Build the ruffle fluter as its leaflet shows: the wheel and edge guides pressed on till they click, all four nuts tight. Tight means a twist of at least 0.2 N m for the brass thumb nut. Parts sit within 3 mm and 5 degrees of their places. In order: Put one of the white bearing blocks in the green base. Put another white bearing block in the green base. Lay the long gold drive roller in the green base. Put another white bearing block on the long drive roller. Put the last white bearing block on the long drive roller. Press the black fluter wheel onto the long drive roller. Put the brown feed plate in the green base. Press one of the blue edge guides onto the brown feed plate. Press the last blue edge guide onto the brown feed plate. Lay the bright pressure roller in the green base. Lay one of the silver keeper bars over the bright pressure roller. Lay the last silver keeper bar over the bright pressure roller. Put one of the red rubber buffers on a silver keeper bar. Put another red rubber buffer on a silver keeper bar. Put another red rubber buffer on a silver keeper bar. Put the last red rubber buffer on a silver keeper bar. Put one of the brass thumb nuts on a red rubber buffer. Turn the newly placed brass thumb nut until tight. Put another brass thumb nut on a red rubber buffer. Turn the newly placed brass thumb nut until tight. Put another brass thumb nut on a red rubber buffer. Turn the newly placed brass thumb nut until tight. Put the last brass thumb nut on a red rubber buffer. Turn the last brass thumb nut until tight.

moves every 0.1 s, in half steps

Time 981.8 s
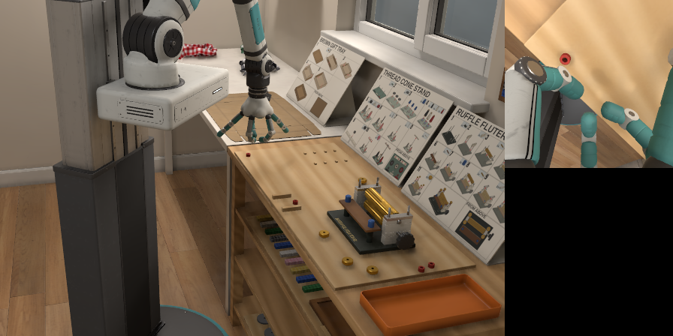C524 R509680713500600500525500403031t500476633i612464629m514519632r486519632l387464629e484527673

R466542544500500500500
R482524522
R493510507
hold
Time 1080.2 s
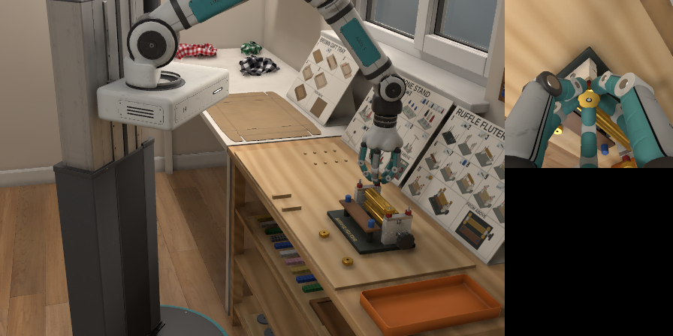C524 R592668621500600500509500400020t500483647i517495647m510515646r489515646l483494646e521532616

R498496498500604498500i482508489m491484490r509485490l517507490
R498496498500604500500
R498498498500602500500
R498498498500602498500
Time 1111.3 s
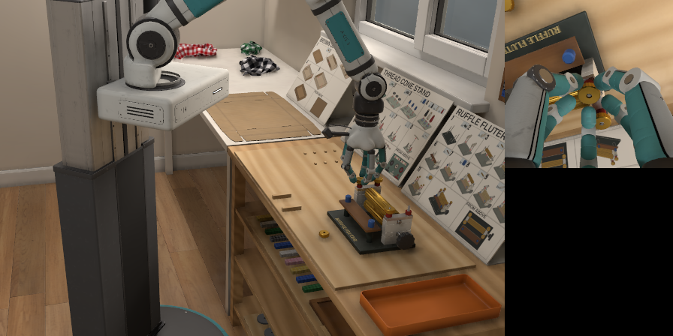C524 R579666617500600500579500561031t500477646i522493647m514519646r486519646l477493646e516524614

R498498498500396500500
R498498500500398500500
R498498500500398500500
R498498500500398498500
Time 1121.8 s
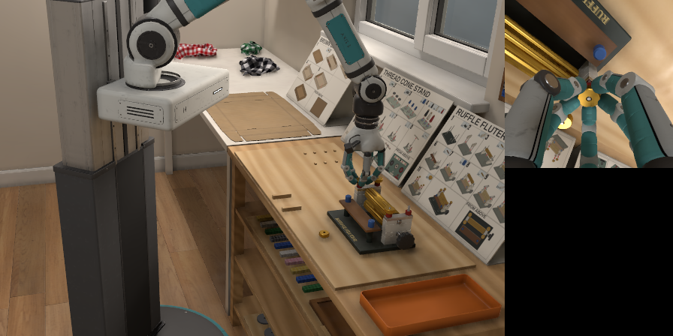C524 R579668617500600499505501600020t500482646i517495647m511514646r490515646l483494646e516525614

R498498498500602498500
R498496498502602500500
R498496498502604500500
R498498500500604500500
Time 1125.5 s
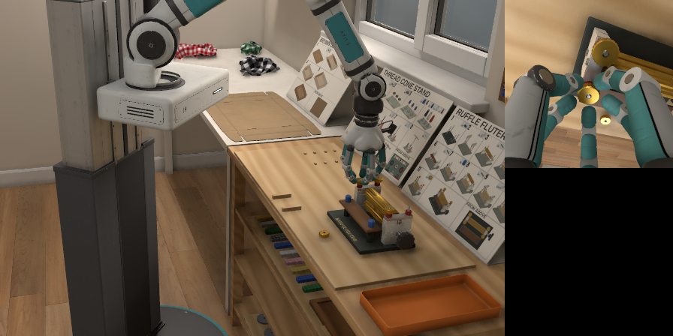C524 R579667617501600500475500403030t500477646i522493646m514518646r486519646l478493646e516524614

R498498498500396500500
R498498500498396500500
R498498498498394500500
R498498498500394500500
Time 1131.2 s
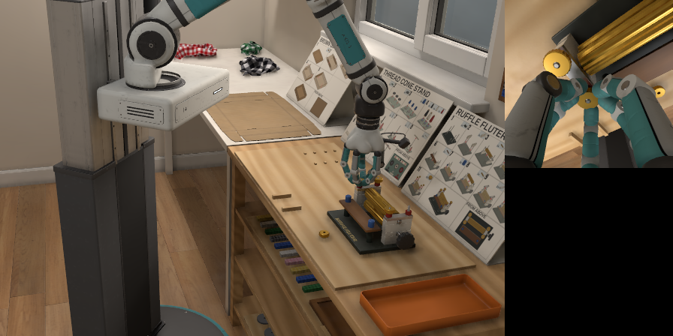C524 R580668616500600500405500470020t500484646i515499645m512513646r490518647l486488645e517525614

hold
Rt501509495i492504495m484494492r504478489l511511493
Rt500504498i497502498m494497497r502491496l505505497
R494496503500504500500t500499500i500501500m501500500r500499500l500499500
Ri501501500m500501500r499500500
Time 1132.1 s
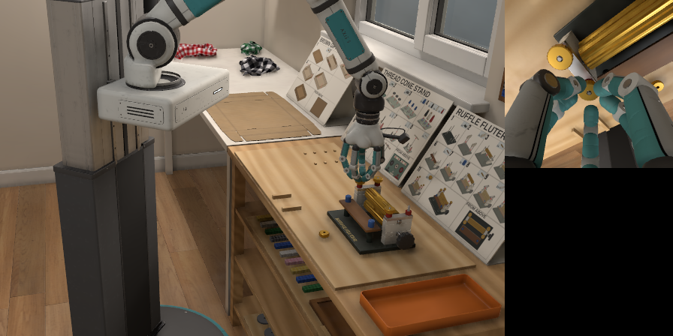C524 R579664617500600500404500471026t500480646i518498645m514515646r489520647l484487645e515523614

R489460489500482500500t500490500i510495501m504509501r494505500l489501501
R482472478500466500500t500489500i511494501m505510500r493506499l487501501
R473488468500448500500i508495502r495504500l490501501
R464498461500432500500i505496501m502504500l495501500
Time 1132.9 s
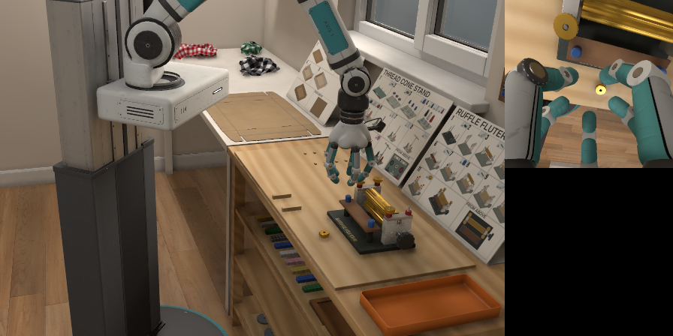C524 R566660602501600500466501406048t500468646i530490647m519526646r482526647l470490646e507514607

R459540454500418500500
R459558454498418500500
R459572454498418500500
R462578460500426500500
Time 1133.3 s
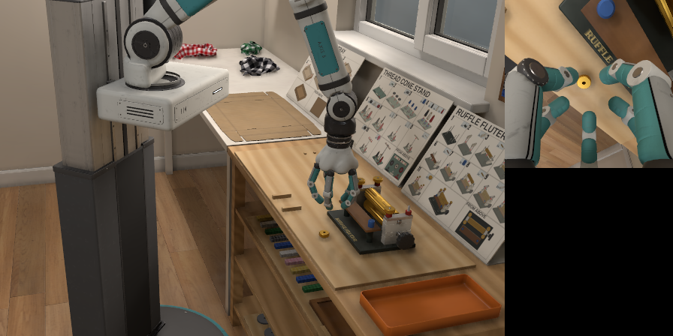C524 R558675592500600500526500403048t500468646i530490647m519526646r482526647l470490646e511519600

R469574467500440500500
R478556476500458498500
R487536485500476498500
R493518495500490500500
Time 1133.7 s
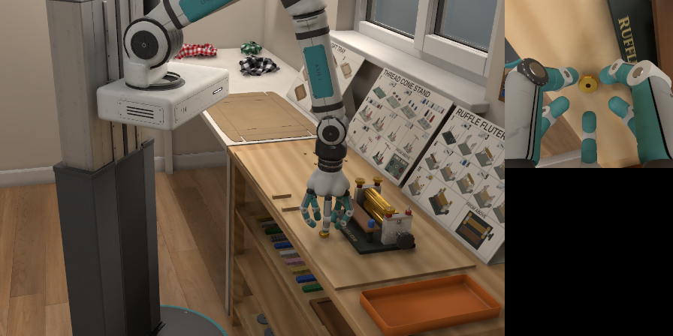C524 R554686588500600501551500414048t500468646i530490647m519526646r482526647l470490646e517528595

R496504498
hold
hold
R498512498i499500500r501499500
R500524498498498500500t500504500i495501500m498497500r503496500l504501500
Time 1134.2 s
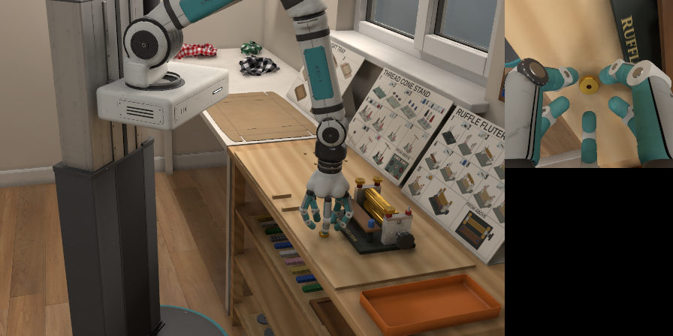C524 R554687588500600501551500414048t500468646i530490647m519526646r482526647l470490646e518529595

R500528500i495502500m497497500r503495500
R498526500t500504500i495502500m497497500r503495500l504502500
R498516498500500498500t500504500i495502500m497497500r503495500l504502500
Rt500504500i495502500m498496500r503495500l504502500
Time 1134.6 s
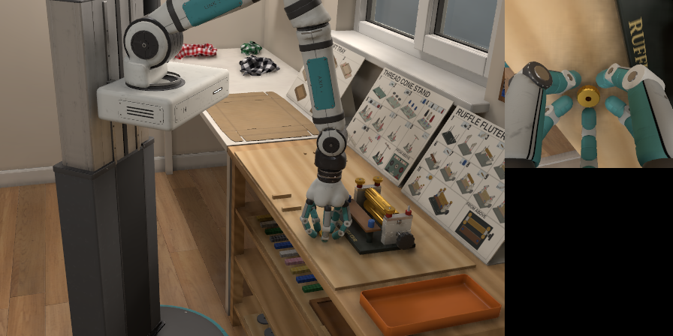C524 R554693588500600500552500415037t500473646i524492647m516522646r485520647l474492646e521534595

Rt500504500i495502500m498496500r503496500l504501500
R498498500t500504500i495502500m497496500r504495500l505501500
Rt500504500i495502499m497496500r504495499l505501500
Rt500504500i495502499m497496500r504495499l505502500
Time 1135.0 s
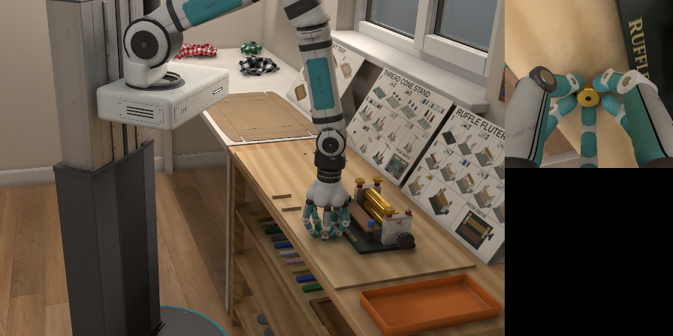C524 R554693588500600500552499415026t500479646i519494647m513518647r489515647l480493647e521534595

Rt500504500i499500500m497496500r501499499l505502500
Rt500499500m497496500l501500500
Rm498498500
Rt500506497i492502496m496495496r505492496l508503496
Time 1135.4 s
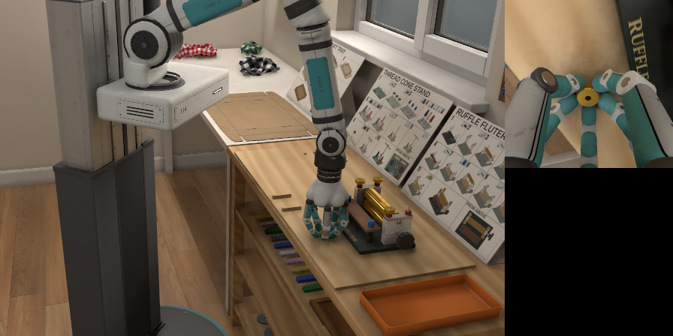C524 R554693588500600500552499415023t500479647i519494647m511515647r489515647l481493647e521534595

Rt500511495i485505492m492489492r509487492l515505492
Rt500514493i481506489m489485489r512483489l520507489
Rm490486490
Rl518507489
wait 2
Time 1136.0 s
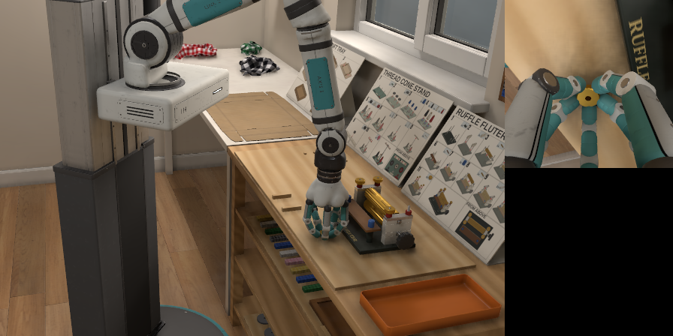C524 R554693588500600500552499415019t500481646i518495646m510513646r491514646l483494647e521534595

R498484498
R498468498500498500500
R502444498500490500500
R508422497500478500500
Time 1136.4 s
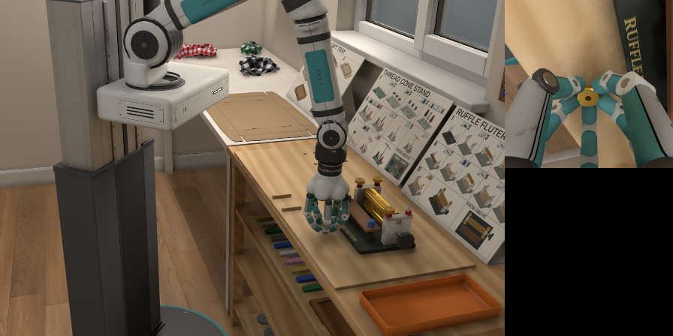C524 R554686587500600500555499416019t500481646i518495646m510513646r491514646l483494647e518528595

R518410496500458500500
R526410495500442500500
R532416495500430500500
R533426493500424502500
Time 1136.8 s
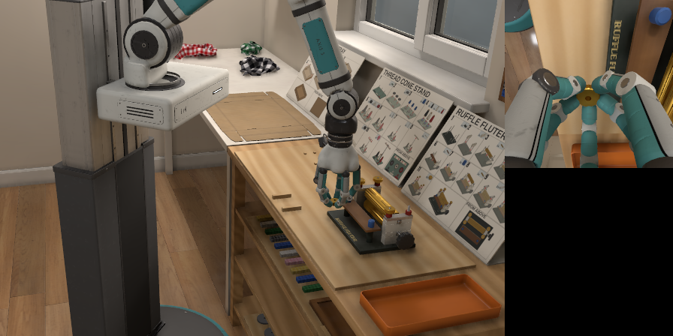C524 R560667587501600500584499445019t500481646i518495646m510513646r491514646l483494647e508517598

R535450493500420502500
R535474493500420500500i481504489m490487491l518508489
R533490493500420500500
R533496493500420500500
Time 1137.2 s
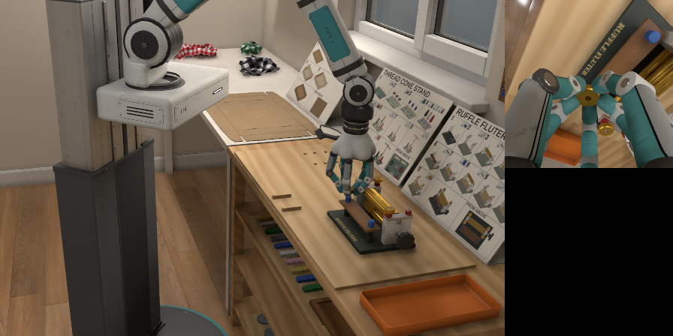C524 R568660585500600500600500503019t500481646i517494646m510513646r491514646l483494647e508516598

R535498493500420500500
R535498493500420500500
R533498493500420498500
R534498495500420498500
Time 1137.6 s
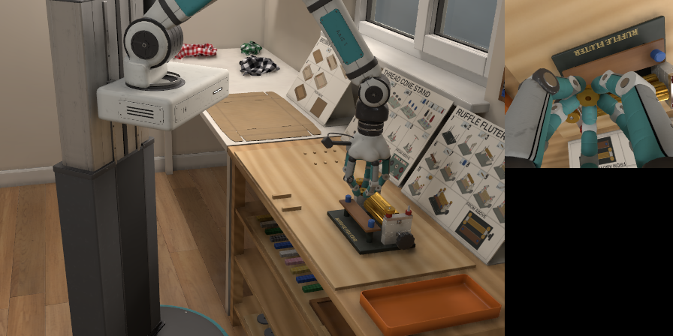C524 R576660584500600500581500559019t500481646i517494646m510513646r491514646l483494647e511520597

R533498493500420500500
R535498493500420500500
R533498493500420498500t500513493i481505489m490488492l518507489
R533498493500420498500
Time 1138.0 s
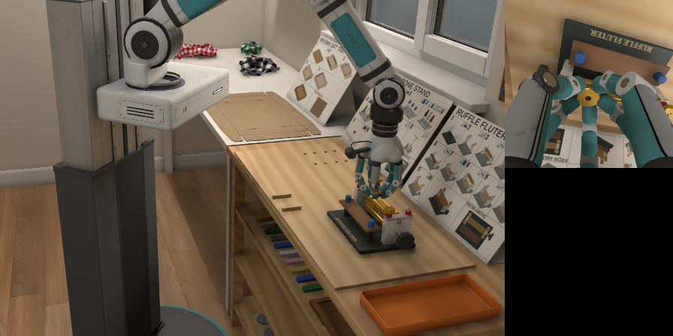C524 R584660583500600501532499595019t500481646i517494646m510513646r491514646l483494647e515524597

R533498493500420500500
R533496493500420500500
R533498493500420498500
R533498493500422498500
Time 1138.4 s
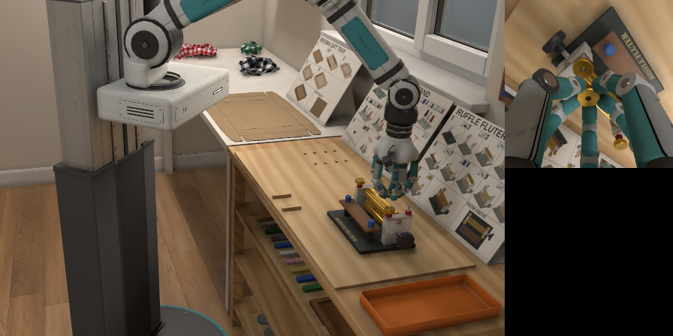C524 R592660581500600501472499596019t500481646i518495646m510514646r491514646l483494647e518529596

R536498495500422500500
R536498495500420500500r510483488
R529498493500426498500
R523500494500438498500
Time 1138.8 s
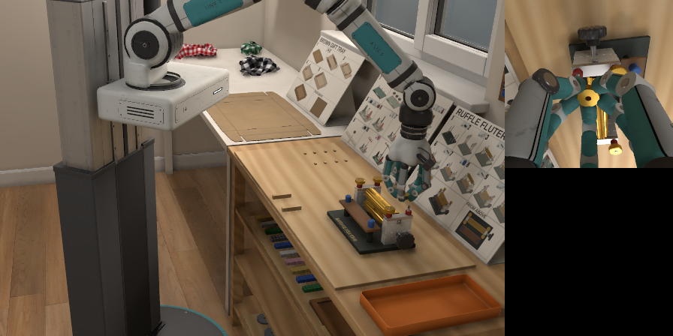C524 R600660580500600500424499565019t500481646i518495646m510514646r491514646l483494647e521534596

R518506494500456500500
R512514497500472500500
R504510498500486498500
hold
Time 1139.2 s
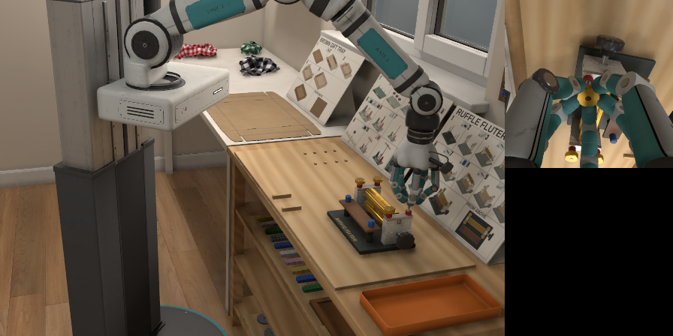C524 R603663579499600500411499545019t500481646i518495646m510514646r491514646l483494647e523538595

hold
hold
hold
R498500500
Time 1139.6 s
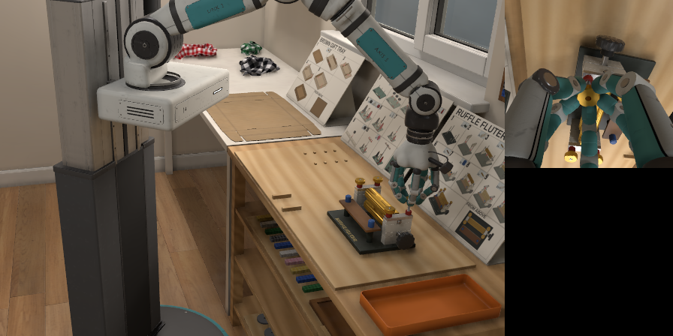C524 R603663579500600500411500545019t500481646i518495646m510514646r491514646l483494647e523538595

R498502500
R498502500
R496502500
R496504500500500502500
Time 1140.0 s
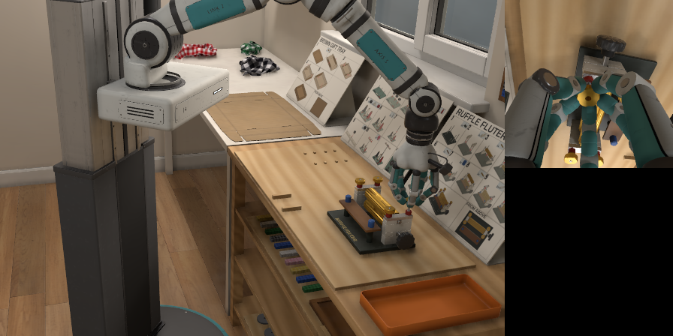C524 R603664580500600500411500545019t500481646i518495646m510514646r491514646l483494647e524539595

R498506500
R498508500
R498510498
R496510498
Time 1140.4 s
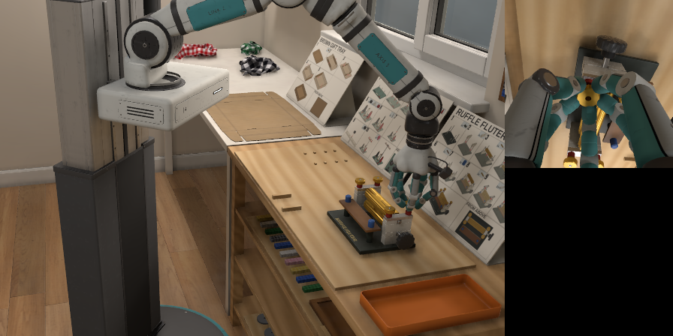C524 R603666580499600500411499545019t500481646i518495646m510514646r491514646l483494647e524541595

R498508498
R498504500
R498502500
hold
hold
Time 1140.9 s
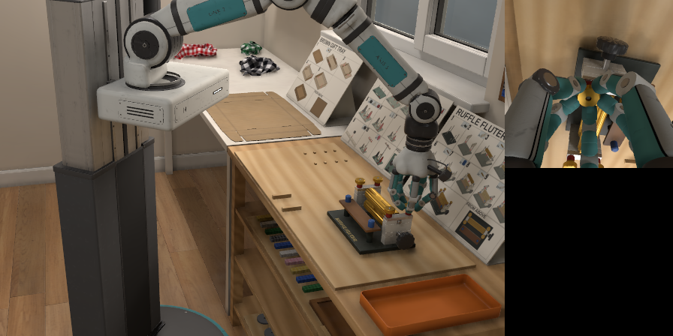C524 R603668580499600500411499545019t500481646i518495646m510514646r491514646l483494646e525542595

R498500500500542498500
R498500500500586498500
R498498500502602500500t501513494i482505490m490488492r509482489
R498500500502602500500
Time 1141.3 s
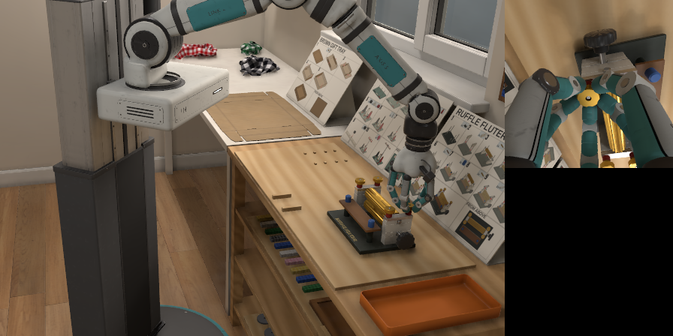C524 R603668580500600501444499583019t500481646i518495646m510514646r491514646l483494646e525541595

R498500500500602500500
R498500500500604500500
R500500500500604500500
R500500500500602500500t501513493i481505489m491489492r509482488
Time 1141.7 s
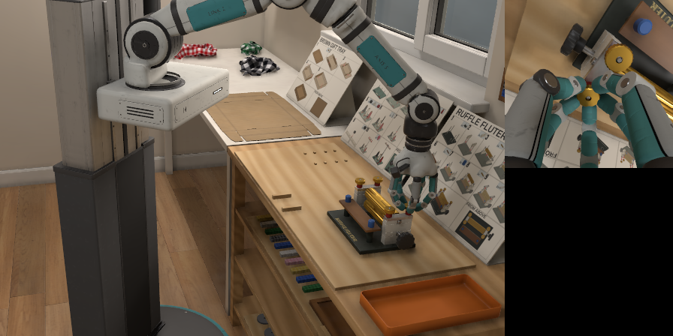C524 R603668580500600501518499598019t500481646i518495646m510514646r491514646l483494646e525541595

R500500500500602500500
R500500500500604500500
R500500500500604500500
R500500498502602500500t501514492
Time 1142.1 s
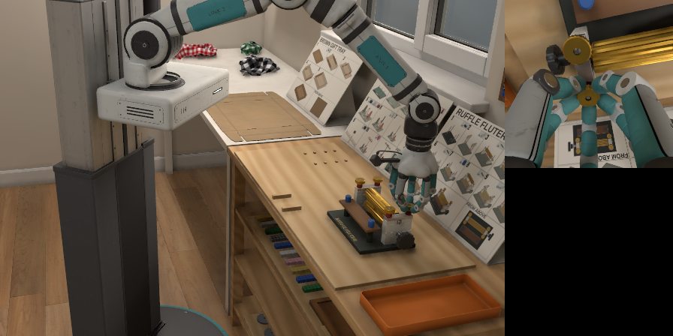C524 R604668580500600500582500557019t500481646i518495646m510513646r491514646l483494646e525541595

R500500498502602500500
R500500498500602500500
R500500498500602500500
R498500498500604500500
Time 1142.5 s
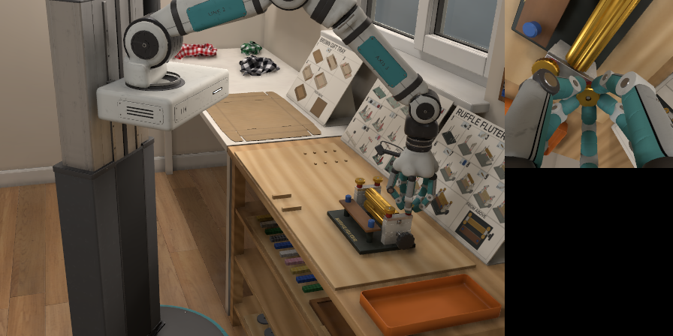C524 R604668579500600500599500484019t500481646i518495646m510513646r490514646l483494646e525542595

R498500498500604498500
R498500498500602498500
R498500498502602500500
R498500498502604500500
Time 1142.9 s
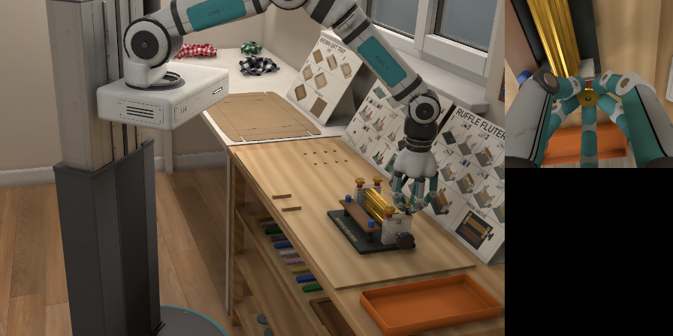C524 R603668579500600500559500419019t500481646i517495646m510514646r490514646l483494646e525542595

R498500498500604500500
R498500498500602500500t501514493m491490493
R498500498500602498500t501514493r510482488
R498500498500604498500t501514493
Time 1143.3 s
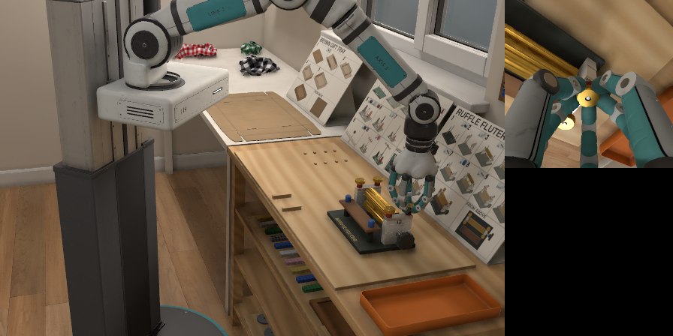C524 R603668579500600500485500401019t500481646i517495646m510514646r490514646l483494646e525541595

R498500500500604500500t501514492
R498500500500602500500t501514493m492489493
R498500500500602500500t501514493
R498500500500604500500t501513493i482504490
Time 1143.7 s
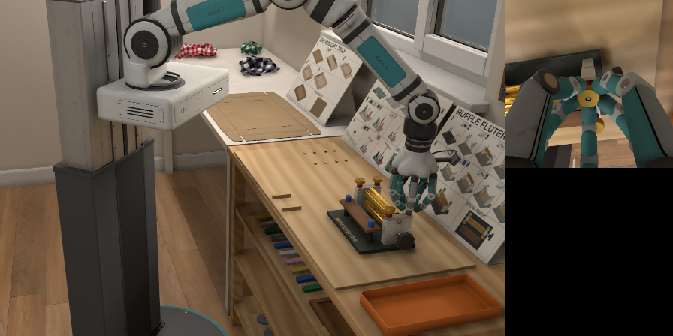C524 R603668579500600500420500440019t500481646i517495646m510514646r490514646l483494646e525541595

R498500500500604500500t501513493
R498500500500592498500t501513493
R498500498500554498500t501514493
R498500498500518500500t501514493
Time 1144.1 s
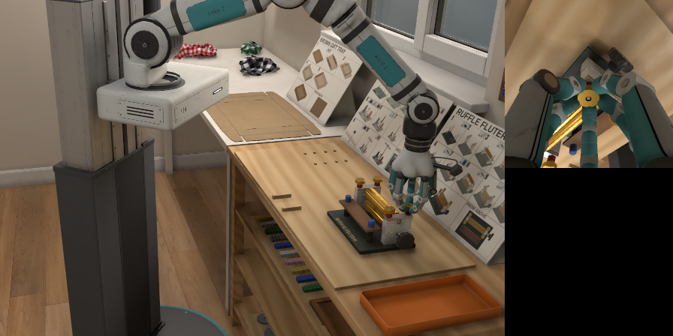C524 R603668579501600500400501498019t500481646i518495646m510514646r491514646l483494646e525541595

Rt501514492
Rt501514492
R498498498500500500500t501514492
Rt501513492
Rt501514492l518508489
Rt501514493
Rt501514493
Rt501514493
Rt502514492l518507489
Rt502514492
Rt501512493i483504491m492491494r509483489l516507490
Rt501506497i492502496m496496497r504492495l508503496
R498500498t500499500i500500501m501500500r500499500l500500501
Ri501500500r500501500l499500500
R498498498500496500500t500499500m501500500
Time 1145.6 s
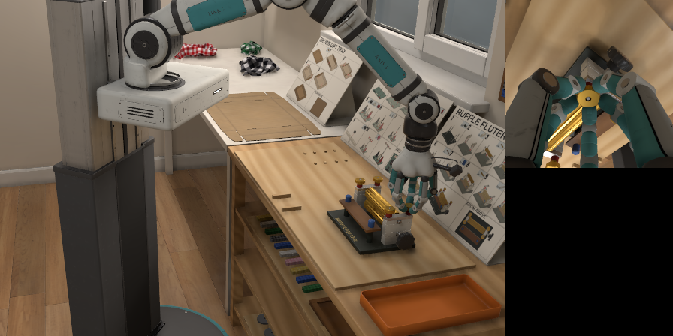C524 R603668579500600500400500500023t500480646i519495647m511515647r489516647l481494647e525541595

R498494500500466500500i501500499m500501500r500500499l500500499
R500490500500426498500t500498499i502499499m501501499r499501499l499500499
R500490500500402498500t500497499i503498499m502503499r498502499l497499499
R498492498500396500500t500498500m502502499r498502500
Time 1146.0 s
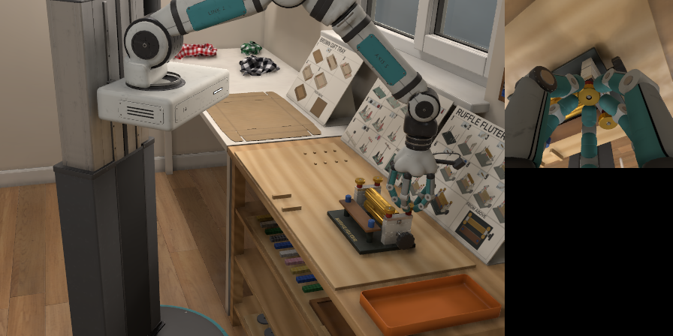C524 R603667579501600500411501454027t500478646i521494646m512517646r488517646l480494646e524540595

R498496498500396500500
R498498498500398500500i501500501m501501501r499502501
R496498500500398500500i500500501
R498498500500396500500t500499500r499501500
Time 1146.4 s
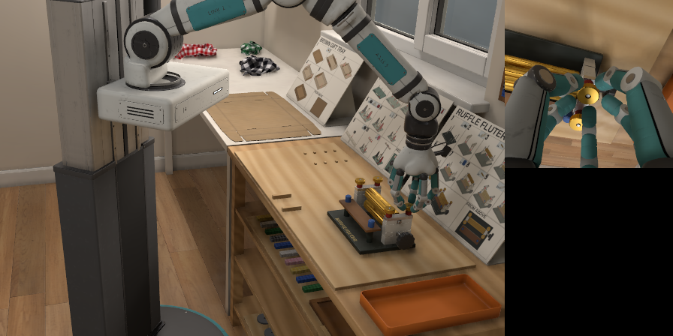C524 R603666579500600500469500405030t500477646i523493647m514519647r487519647l478493646e524540595

R498498498500396500500i500499500
R498498498500398500500
R496498498500398500500
R498498500500398500500
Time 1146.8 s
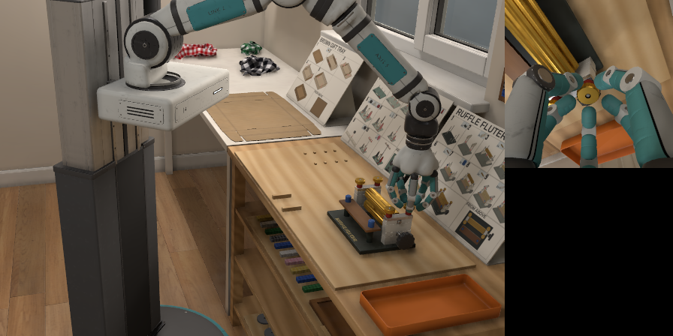C524 R603666579500600500545500411031t500476646i523493647m514519647r486519647l478493646e524540595

R498498500500396500500
R498498498500396500500
R496498498500398500500
R498498498500398498500
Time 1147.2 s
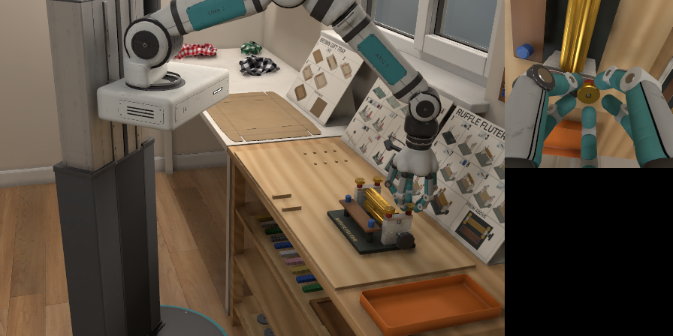C524 R603666579500600500595500468031t500476646i523492647m514519647r486519647l478493646e524541595

R498498500500398498500
R498498500500398500500
R498498500500396500500
R498498498500396500500
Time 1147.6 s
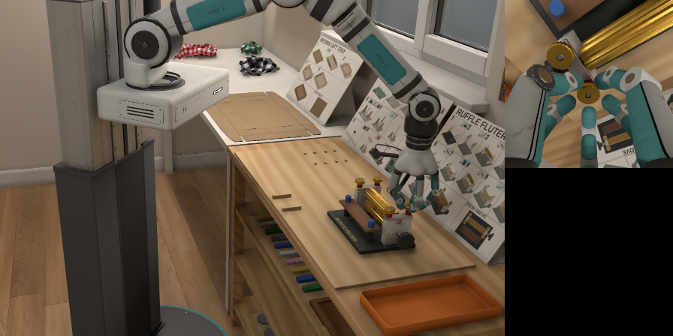C524 R604667580500600500590499544031t500476646i523492647m514519647r486519647l478493646e524540595

R496496498500398500500
R496496498500398500500
R498498498500396498500
R498498498500396498500
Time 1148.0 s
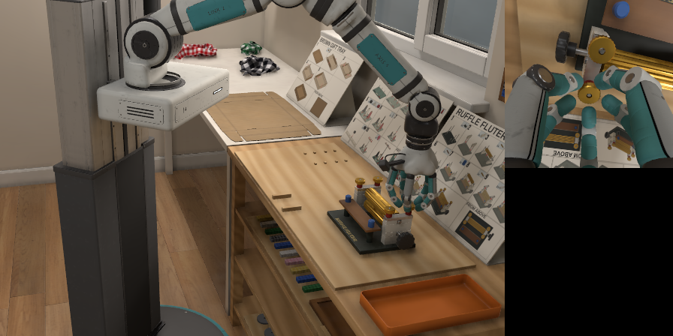C524 R603666579500600501533499594031t500476646i523492647m514519647r486519647l478493646e524540595

R498498500498398500500
R498498500498398500500
R498498500500398500500
R496498498500398498500
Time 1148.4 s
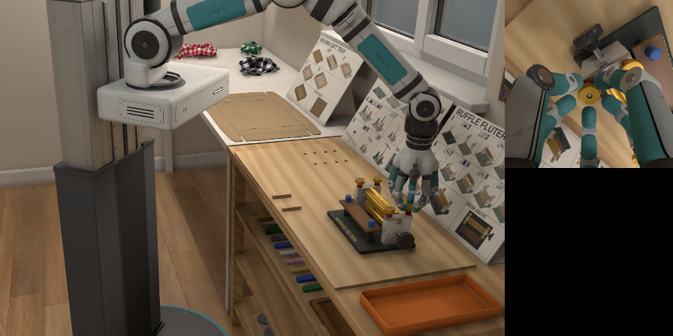C524 R604666580500600500458500591031t500476646i523492647m514519647r486519647l478493646e524541595

R496498498500396498500
R498496498500402500500
R498498500500436500500
R498498500
